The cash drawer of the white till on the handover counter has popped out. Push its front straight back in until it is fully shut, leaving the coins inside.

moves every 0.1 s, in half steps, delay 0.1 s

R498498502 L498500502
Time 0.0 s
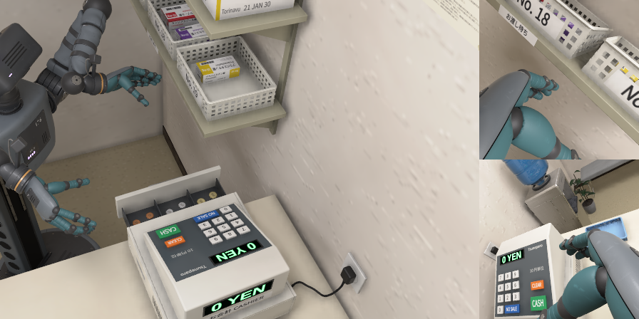C548 R434759440586541530526514405096t515488623i521606624m504606625r487607622l472604602e348775412 L459765549590539481480498402096t515512623i521394624m504394625r487393622l472396602e416729594

L496508489505502503500
L492520469510504508500
L486534448515506515500e502472426
R498500500 L481548432520510521500e498468405
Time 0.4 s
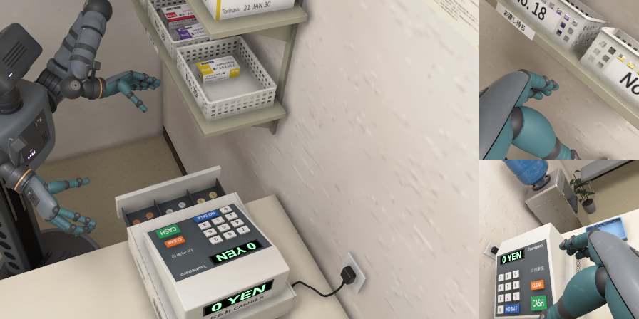C548 R434759441586541530526514404096t515488623i521606624m504606625r487607622l472604602e348775412 L458768546589542481479501402096t515512623i521394624m504394625r487393622l472396602e418728589

L474556430523514522500e507482401
L471562432523516522500e511494406
L470564439520520521500e500498414
L469564445518522521500e497502423
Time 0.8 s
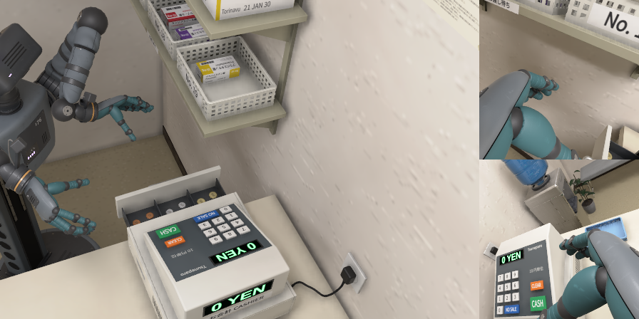C548 R434759440586541530526514404096t515488623i521606624m504606625r487607622l472604602e348775412 L452782529578560482467515407096t515512623i521394624m504394625r487393622l472396602e418723568

L468562451518522521500e505510432
L469562455518524519500
L470560459516526517500
L471558465516528517500
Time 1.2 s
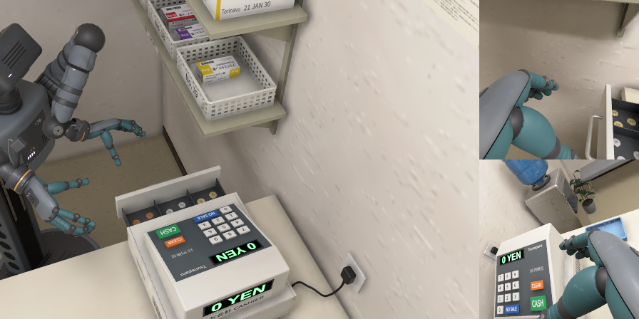C548 R433759440586541530526514405096t515488623i521606624m504606625r487607622l472604602e348775412 L445797517565573479449521417096t515512623i521394624m504394625r487393622l472396602e419725552

L472558469513528516500e525532461
L472556473513528516500e540546466
L475552476515530515500e552556476
L478548480515530513500e551562480
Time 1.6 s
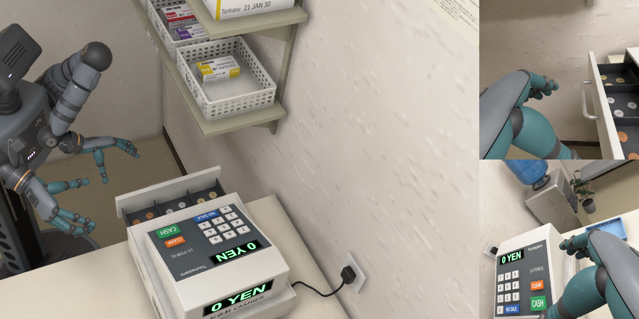C548 R433759440586541530526514405096t515488623i521606624m504606625r487607622l472604602e348775412 L438810510550583476430522432096t515512623i521394624m504394625r487393622l472396602e424733543

L478546482512530512500e544560483
L479544486512530510500e539554489
L480540490512530510500e525540493
L482538493512532510500e516524497
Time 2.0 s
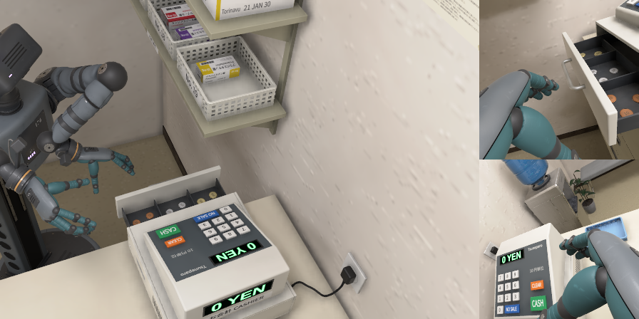C548 R434759440586541530526514405096t515488623i521606624m504606625r487607622l472604602e348775412 L434820505537590475415522453096t515512623i521394624m504394625r487393622l472396602e434745539

L487534494512532508500
L487532496514532508500
L489528498513530506500
L492524500511528506500
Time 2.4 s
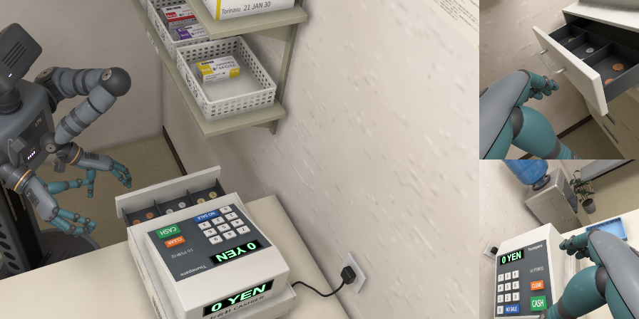C548 R433759440586541530526514405096t515488623i521606624m504606625r487607622l472604602e348775412 L430828504525594477405520477096t515512623i521394624m504394625r487393622l472396602e436749538

L494518503509524504500
L495512505509518502500
L496506503504510501500
L498502502
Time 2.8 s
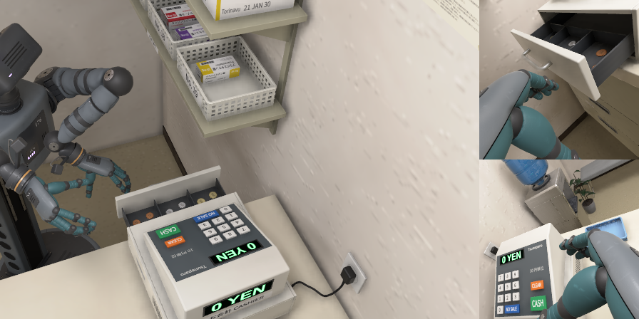C548 R434759440586541530526514405096t515488623i521606624m504606625r487607622l472604602e348775412 L429832504519596480402518494096t515512623i521394624m504394625r487393622l472396602e437750539

L498500502500500500500
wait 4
L499500504
hold
hold
L500498500
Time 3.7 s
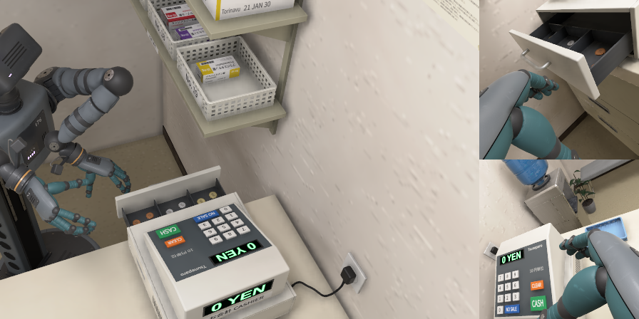C548 R433759440586541530526514405096t515488623i521606624m504606625r487607622l472604602e348775412 L429832504519596480402518495096t515512623i521394624m504394625r487393622l472396602e437750539

L504498489
L510500478
L514500469
L518500464
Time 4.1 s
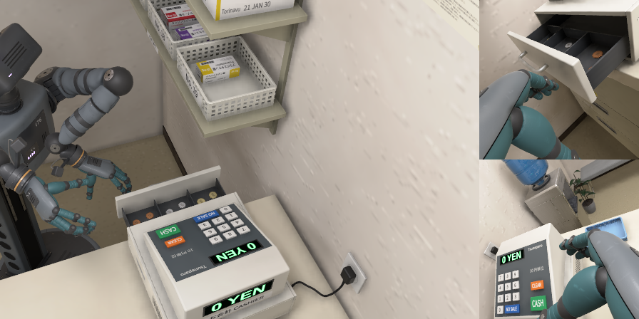C548 R433759440586541530526514405096t515488623i521606624m504606625r487607622l472604602e348775412 L430832501518596480402518495096t515512623i521394624m504394625r487393622l472396602e437750539

L520500457
L523498451e507518495
L525500448e513530495
L525500448i502499500e515536495
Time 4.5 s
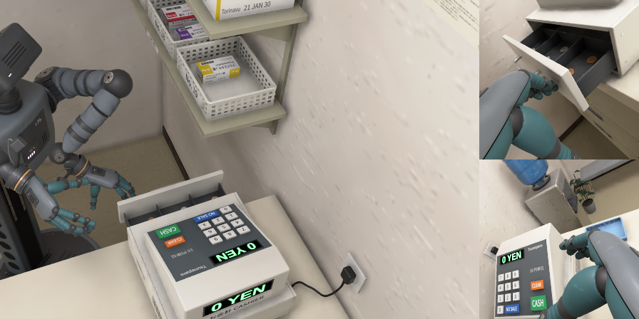C548 R433759440586541530526514405096t515488623i521606624m504606625r487607622l472604602e348775412 L434832493519596481402518494096t515512623i519395624m504394625r487393622l472396602e438752538

L522498453i503499500e513538495
L519498460i503498500e511536496
L514498469e509530496
L510498478e505522495
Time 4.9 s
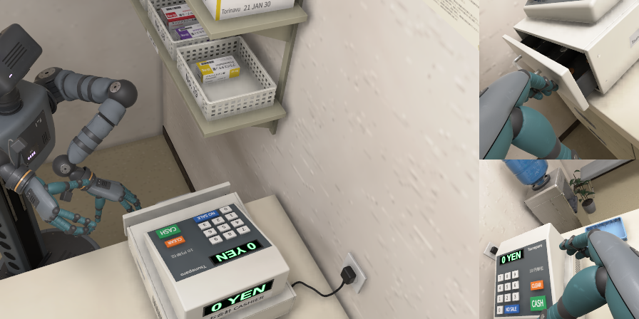C548 R434759440586541530526514405096t515488623i521606624m504606625r487607622l472604602e348775412 L440832481518596481402518494096t515512623i520395624m504394625r487393622l472396602e441760537

L507500484i503498499e503518495
L504500489i501498499e504518497
L503500493i499498499e506518501
L502500498i498497499e507516503
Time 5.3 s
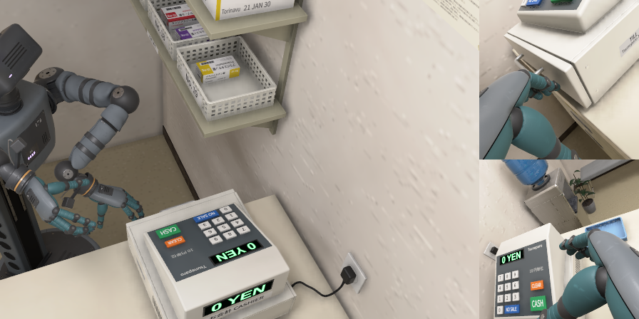C548 R433759440586541530526514405096t515488623i521606624m504606625r487607622l472604602e348775412 L442832476519596480402518495096t515512623i523397625m504394625r487393622l472396602e442764536

Li499497499
hold
hold
L491500518
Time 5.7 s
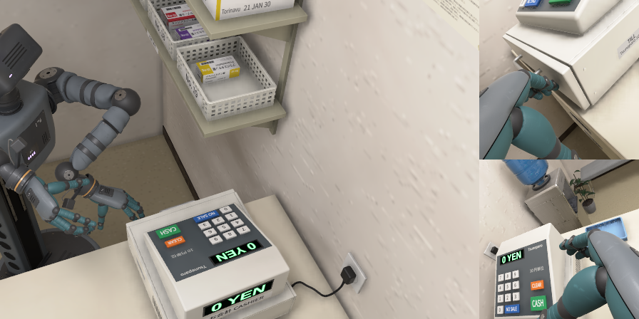C548 R434759440586541530526514405096t515488623i521606624m504606625r487607622l472604602e348775412 L442832476518596480402518495096t515512623i521395624m504394625r487393622l472396602e442766536

L482498536
L475494552
L471490563
L471484563
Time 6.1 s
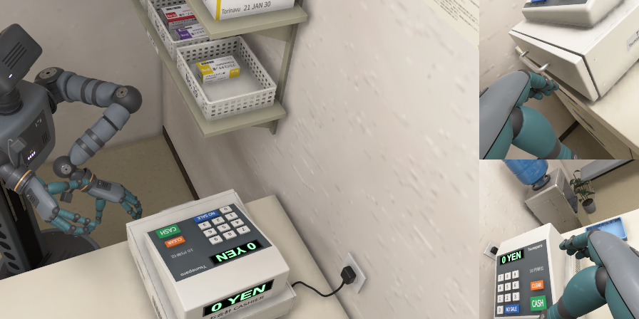C548 R434759440586541530526514405096t515488623i521606624m504606625r487607622l472604602e348775412 L440832481519596480402518495096t515512623i521394624m504394625r487393622l472396602e443765539

L474480556
L480482543e499476516
L485488529e491468506
L491494516e492478502
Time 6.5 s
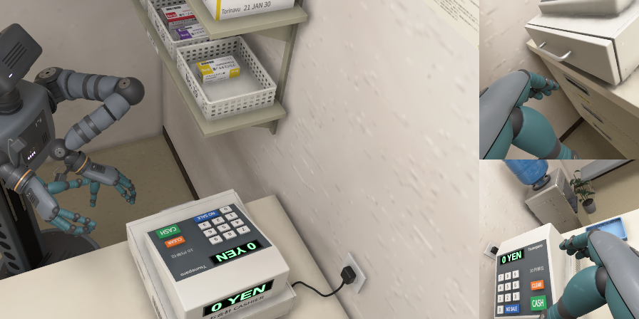C548 R434759440586541530526514405096t515488623i521606624m504606625r487607622l472604602e348775412 L434828494519596480402518495096t515512623i521394624m504394625r487393622l472396602e444761544

hold
hold
hold
hold
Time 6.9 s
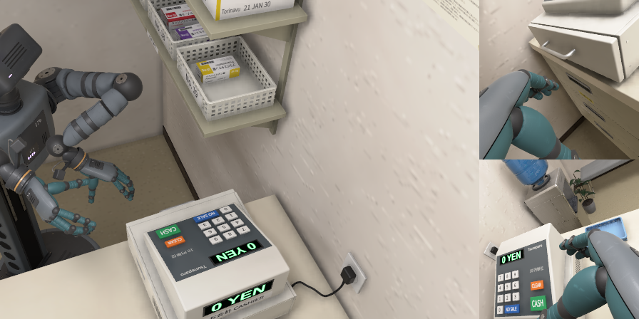C548 R433759440586541530526514405096t515488623i521606624m504606625r487607622l472604602e348775412 L433827495519596480402518495096t515512623i521394624m504394625r487393622l472396602e443758544

hold
hold
hold
hold
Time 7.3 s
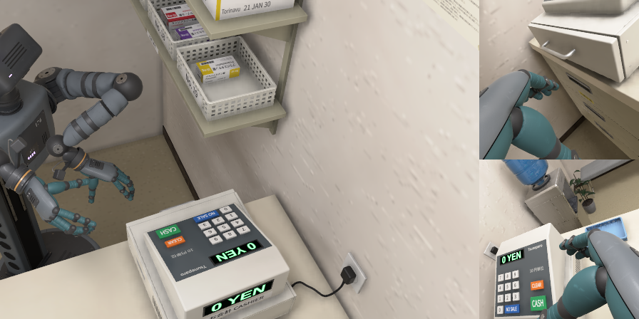C548 R433759440586541530526514405096t515488623i521606624m504606625r487607622l472604602e348775412 L433827495519596480402518495096t515512623i521394624m504394625r487393622l472396602e443758544

hold
hold
hold
hold
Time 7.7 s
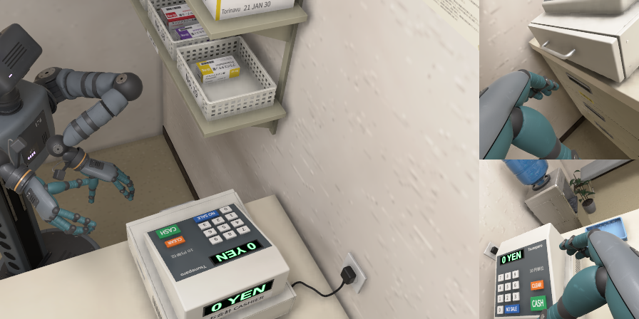C548 R433759440586541530526514405096t515488623i521606624m504606625r487607622l472604602e348775412 L433827495519596480402518495096t515512623i521394624m504394625r487393622l472396602e443758544

done
